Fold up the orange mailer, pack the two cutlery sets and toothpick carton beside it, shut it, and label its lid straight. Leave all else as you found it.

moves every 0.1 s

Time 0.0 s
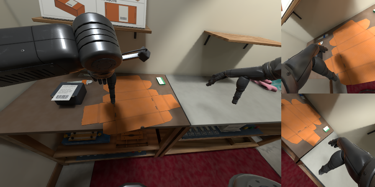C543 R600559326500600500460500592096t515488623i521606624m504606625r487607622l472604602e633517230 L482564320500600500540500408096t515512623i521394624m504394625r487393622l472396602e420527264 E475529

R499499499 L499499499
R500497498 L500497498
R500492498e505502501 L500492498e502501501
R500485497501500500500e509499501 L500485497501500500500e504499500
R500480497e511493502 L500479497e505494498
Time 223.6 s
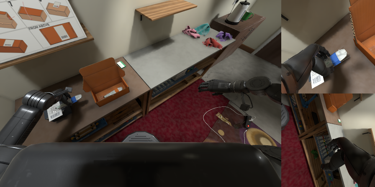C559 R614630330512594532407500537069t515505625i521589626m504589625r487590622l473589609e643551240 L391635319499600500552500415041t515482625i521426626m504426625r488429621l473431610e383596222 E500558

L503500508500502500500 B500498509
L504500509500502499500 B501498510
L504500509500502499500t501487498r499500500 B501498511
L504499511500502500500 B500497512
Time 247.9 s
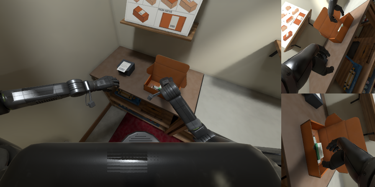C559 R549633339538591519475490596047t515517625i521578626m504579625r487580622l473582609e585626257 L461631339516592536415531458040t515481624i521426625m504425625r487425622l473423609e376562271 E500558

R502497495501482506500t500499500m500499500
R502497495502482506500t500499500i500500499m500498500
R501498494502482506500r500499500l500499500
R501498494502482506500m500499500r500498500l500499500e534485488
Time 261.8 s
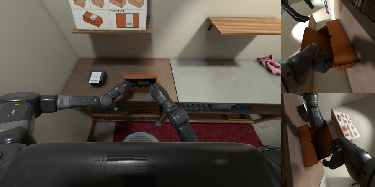C559 R529626329503565576432445549039t515520624i521574625m504574625r487575622l473577609e577627214 L480639357498539592403521489000t515466624i521453624m506453625r487451622l473451609e394584287 E500558

R484480492498507516500 Lt507482494m499509494l496499500
R485481494501506514500e470498486
R491488497e496499496
R497496499501501503500e520501507
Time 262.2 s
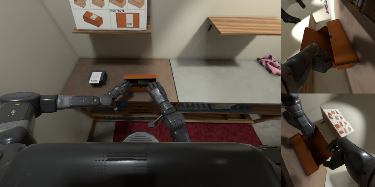C559 R523620326497565576447435554040t515520624i521574625m504575625r487575622l473577609e566627209 L480639357498539592403521489000t515466624i521453624m507453625r487451622l474451609e394584287 E500558

R501500501e531501514 Li499503499m498510494
Re533500516
Re532499518
Re532498520 L500502500499500500500m501509495
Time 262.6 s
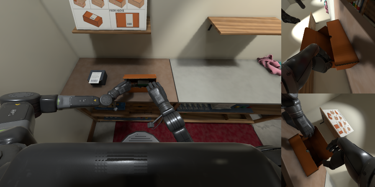C559 R523619326497565576448434554040t515520624i521574625m504575625r487575622l473577609e579627215 L480639357498539592403521489000t515466624i520453624m503453625r487451622l473450609e394584287 E500558

Re532496522
R499498501500501501500t500499500i500501500m500501500r500501500l500501500e528495522
R492489500501503507500e500501508
R484479499502506513500t500498500r500501500e469508492 Lm498510494
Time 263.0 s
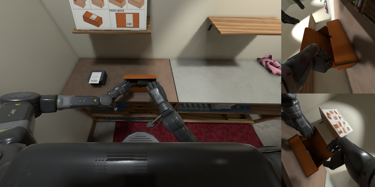C559 R522618326496564577451432554041t515519624i521575625m504575625r487576622l473578609e587626221 L480639356498539592403520489000t515466624i520453624m507453625r487451622l473450609e393584287 E500558

R479474499503507517500e452510485
R479475499503507516500e459507490
R486484500502504510500e487504505 Li500504498m500509495
R495494501501502504500e516501520
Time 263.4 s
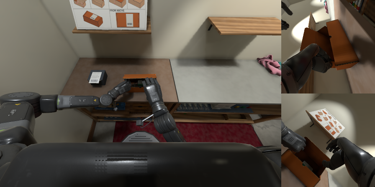C559 R514608326490560580471422555043t515518624i521575625m504575625r487576622l473578609e574629219 L480639357498539592403521489000t515466624i520453624m504453625r487451622l473450609e394584287 E500558

Re531499529
R502500501e533497532
Re532495534
Re530492536
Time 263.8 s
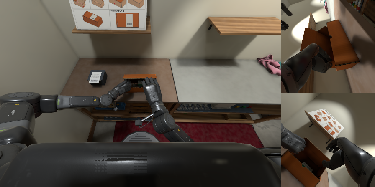C559 R514608326490559580472421555043t515518624i521575625m504575625r487576622l473578609e586628232 L480639356498539592403521489000t515466624i520453624m502453625r487451622l472450609e393584287 E500558

Re528490538
R499499501500500501500i500501500m500501500r500501500l500501500e522490536
R492493503501503507500e498499521
R483488508503506512500e472510507
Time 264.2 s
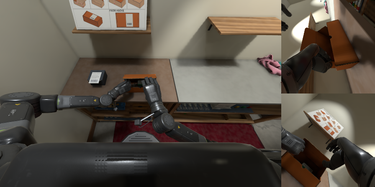C559 R512607326489558581476420555043t515518624i521576625m504576625r487577622l473579609e593625244 L480639356498539592403521489000t515466624i520453624m502453625r487451622l472450609e393584287 E500558

R472492517506507512500e456515505
R467500526507507509500t500501500i500498500m500498500r500498500l499498500e453513511
R471509534507506506500t501505500m500499500
R480517536505504504500t500502500m500498500r500498500l500497500
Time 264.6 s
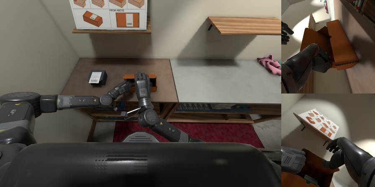C559 R501606336490549586493413549041t515519624i521575625m504575625r487575622l472577609e575630249 L480639356498539592403521489000t515466624i520453624m502453625r487451622l472450609e394584287 E500558

R491522533m500500501r500496500l500497500
R499521527501501501500t500504500i500497500m500498500r500494500l500495500
R502514516t500501500i500499500m500498500r500498500l500497500
R501505506501500500500t500503500i500496500m500494499r500496500l500495500
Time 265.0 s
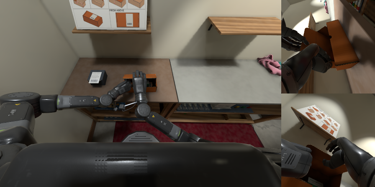C559 R499614347491547588495412546036t515522624i521573625m504573625r487570622l472573609e571629253 L480639356498539592403521489000t515466624i520453624m502453625r487451622l472450609e394584287 E500558

Rt500503500i500496500m500495500 Lr500500501l496499501
R501499499501500500500i500496500m500495500r500495500l500495500
R501500499501500500500t500503500i500496500m500496500r500496500
R501500500501500500500t500503500i500496500m500495500r500495500l500495500 Lt507482493r501502499l497500500
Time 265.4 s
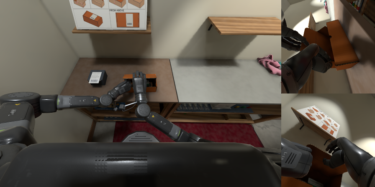C559 R498614347491545589495411545027t515525624i521568625m504567625r487566622l472567609e571629253 L480639356498539592403521489000t515466624i520453624m502453625r486450623l472450610e394584287 E500558

R501500500502500500500t500503500i500496500m500495500l500497500
Rt500504500i500496500m500495500r500495500l500495500
Ri500496500m500495500r500494500l500495500
R500499500501500500500t500504500i500496500m500495500r500494500l500495500
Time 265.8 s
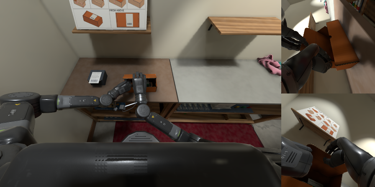C559 R498614347491544590495410543017t515529624i521563625m504561625r487559622l472561609e572629253 L480639356498539592403521489000t515466624i520453624m502453625r487451623l472450610e394584287 E500558

R500499500502500501500t500504500i500496500m500495500r500494500l500495500
Rt500504500i500496500m500495500r500494500l500495500
R501500500501500500500t500504500i500496500m500495500l500495500 Li500504499m503510494r500501500l498499500
R501500500501500500500t500504500i500495500m500495500l500496500
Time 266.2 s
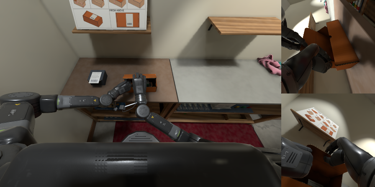C559 R498614347491542590496409541007t515534624i521558625m504554625r487552622l472555609e572629253 L480639356498539592403521489000t515466624i521453624m502453625r487451623l472450609e394584287 E500558

R501499500501500500500t500504500i500495500m500496500
Rt500504500i500495500
Rt500503499i500499499r500496500
R500500500t501509497i500497498m500498498
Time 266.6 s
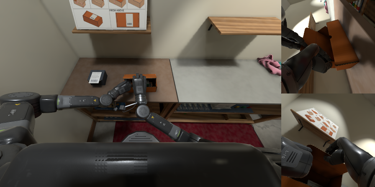C559 R498614347491541591495409541001t515536625i521552625m504551626r487551622l472553609e572629253 L480639356498539592403521489000t515466624i521453624m502453625r487451623l472450609e394584287 E500558

Rt501515494i499494497m500496497r501497499
Rt501517494r501496498l501499500
Ri499494498m501495498r501495498
Rr501496498l501498499 Lt504491497i500502499m502505497r500501500l499500500
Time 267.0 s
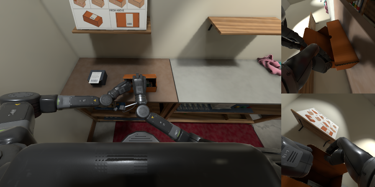C559 R498614347491541591495409541000t515538624i520552624m504551625r487550623l473553609e572629253 L480639356498539592403521489000t514466624i521453624m502453625r487451623l472450609e394584287 E500558

R501499500r501495498l500498499 L500502500t500499500i500501500m500501500r500501500l500500499
L500502500498500500500t500501500i500499500m500499500r500499500l500499500
Rr501496498 L499501499t501501500i500498500m499498500r500498500l500498500
Lt502499499m500499499r500499500l500499500
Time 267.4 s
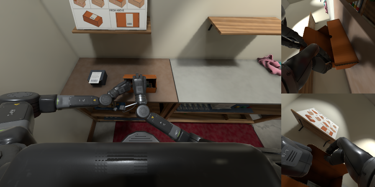C559 R498614347491541591495409541000t515537624i520552625m505550625r487549622l472552609e572629253 L479639356498540591403520489003t513469624i521452624m502451625r487449624l472448609e393583287 E500558

L500500499499500499500t501499500m500499500r500499500l500499500
L501499499t501504500i500492501m500493500r501493500l501493500
L500499498t502511500i500484501m500483500r500487499l500482500
L498498492t502506500i500489501m501489500r501492499l501492499
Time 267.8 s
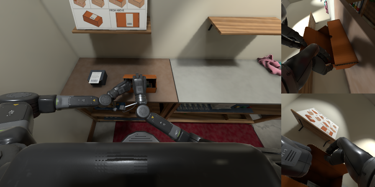C559 R498614347491541591495409541000t515538624i520552625m505550625r487549622l472552609e572629253 L479639355498541591403521489022t515477624i521441625m502439625r487439623l472435610e393583286 E500558

L494496482t502508500i500489500m501489500r501493498l501492500
L491495473t500503500m501495500r500494499l500496500
L490494470500499500500i500494500m501495500r500492499l500493500
L488493477496498500500t499498500i500498500m501499500r500496500l500497500
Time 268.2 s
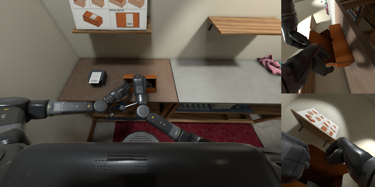C559 R498614347491541591495409541000t515538624i520552625m505550625r487549622l472552609e572629253 L475637345498542591403521488033t515480624i521432625m504432625r488431622l472429609e388582280 E500558

R501501499501500501500 L485491492489497500500t500496500e486479494
R501502499 L483490503483497499500t500494500i500501500m500502500r500502500l500502500e487471499
R501503499501499501500 L482490506481497499500t500495500e489468501
R501503499502499500500 L483490505480496499500t500496500i500502500m500501500r500503500l500503500
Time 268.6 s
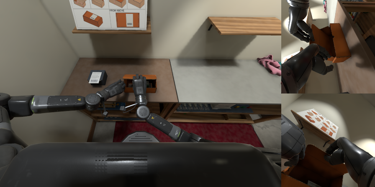C559 R498615346489539591495408539000t515538624i520552625m505550625r487549622l472552609e573629253 L468635345494562579404518479026t515474624i521433625m504434625r488433622l472431609e383572279 E500558

R501503498 L483490506480496499500t500499500
R501503499501500501500 L485490507481496498500i500499500m500499500r500502500l500502500
R501503499501500501500 L486491509481496498500t500495499i500502499m500501500
R501503499502500501500 L488491513481498498500t500499500i500502500r500502500l500502500
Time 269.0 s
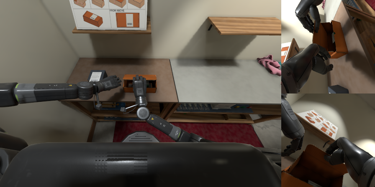C559 R498616345489537592495407537000t515538624i520552625m505550625r487549622l472552609e574629253 L461632347493581559406513470022t515471624i521435625m504434625r488435622l472433609e381559281 E500558

R501503499 L490490521481500498500t500497501i500503501m500504501
R501502500 L492490521486500498500t500500501i500500501m500500501
R501501500500499500500 L495493513t500494499i500502500m500501500e507479509
Re502499503 Lt500498500m500502500e499502499
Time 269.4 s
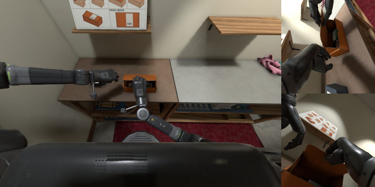C559 R498616345489536592495407536000t515538624i520552625m505550625r487549622l472552609e574629253 L458629353495589546406511468017t515468624i521437626m504436625r488437622l472434609e385544287 E500558

R501500500 L500500499499500500500t500495499i500504499m500503499e495513494
L501498500t500501501i500501500m500501500e494513493
Lt500502500i500499500e495516493
Le495515493
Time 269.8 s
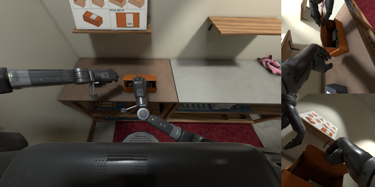C559 R498617345488536592495407536000t515538624i520552625m505550625r487549622l472552609e575629254 L458629353495589545406511468016t515469624i521438625m504437625r488437622l472434609e383549285 E500558

L501499500e495517492
Le495520491
Le496519491
Le497518492
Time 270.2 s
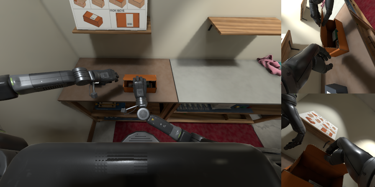C559 R498617345488536592495407536000t515538624i520552625m505550625r487549622l472552609e575629254 L458629353495589545406511468017t515469624i521437625m504437625r488437622l472434609e381557282 E500558

Le498520492
Le498521491
Le499519492
Le500520492
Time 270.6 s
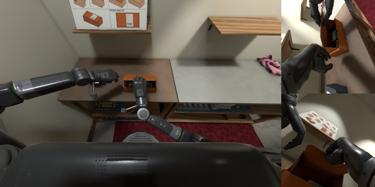C559 R498617345488536592495407536000t515538624i520552625m505550625r487549622l472552609e575629254 L458629353495589545406511468017t515469624i521437625m504437625r488437622l472434609e381564278 E500558

Le500521491
Rt502515495i500495498 Le501521491
Le502520492
L501498510498501500500t500499500m500501500r500501500l500502500e506516501
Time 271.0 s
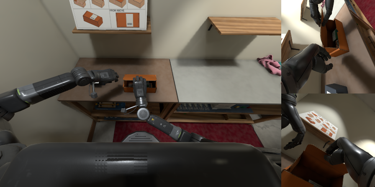C559 R498617345488536592495407536000t516538624i520552625m505550625r487549622l472552609e575629254 L458629353495589545406510468017t515469624i521437625m504437625r488437622l472435609e381573275 E500558

R501501500501500501500 L502495530492504498500t500494498i500503499m500502499e515507521
R501502500502500501500 L506491547488506497500t500501500i500499500m500501500r500502500
R501503499 L512491553486507496500t500497500i500502500m500501500r500501500
R501503499501500501500 L520495549488508496500t500501501i500501500
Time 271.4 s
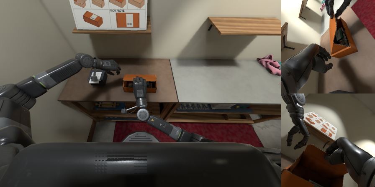C559 R498618344488535593495406534000t516538624i520552625m505551625r487549622l472552609e575629253 L462627371502596529404510475013t515467624i521438625m504439625r488438622l472436609e391575288 E500558

R501503499501499501500 L529500540493508497500t500496499
R501503499502499501500 L537506533497508499500t500501500i500500501
R501503498 L543510529500507500500t500498500i500501500m500501500
R501503498501500500500 L547512527500507501500t501493498i500503499m500502499
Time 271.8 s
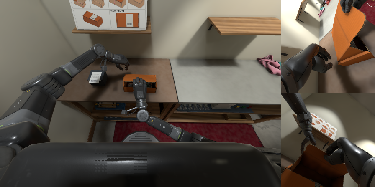C559 R498619344487533594495405532000t516538624i520552625m505551625r487549622l472552609e576629254 L477630384507597524402511485010t515465624i521440625m504440625r488438622l472436609e411579303 E500558

R501502499501500500500 L548513527500508501500t500502501i500499500m500499500
R501502499502499501500 L541511523500507500500i500498500
L523507513i500498501m500499501
L506501504
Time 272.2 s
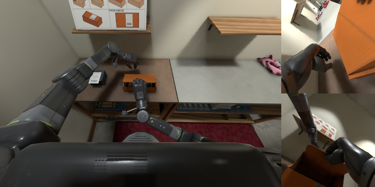C559 R498620343486531594495405531000t516538624i520552625m505551625r487549622l472552609e575629253 L490634391509597522401511493014t515467624i521438625m504439625r488438622l472436609e433579312 E500558

R500499499
hold
hold
hold
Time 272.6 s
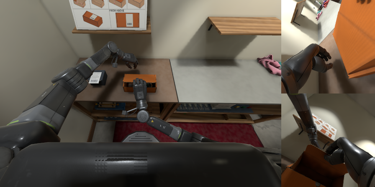C559 R498620344486531594495405530000t516538624i520552625m505551625r487549622l472552609e576628254 L490634391509597523401511493014t515468624i521439626m504439626r488438622l472436609e433579312 E500558

R500500498501501501500 L502513499500501501500
R500502497502502501500 L503525498500502501500
R499503497503502501500 L504529496500502500500
R499502497504501501500 L502523495501502500500
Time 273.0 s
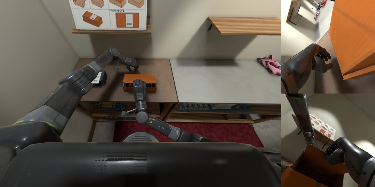C559 R498621343488528595496404528000t516538624i520552625m505551625r487550622l472552609e575629253 L491644391509597522401511495014t515468624i521439626m504439626r488438622l472436609e437582311 E500558

R499502497504501501500 L501515491e495507496
R499504497504501501500 L500507488
R499511497508501501500 L499501490
R499518498512501502500
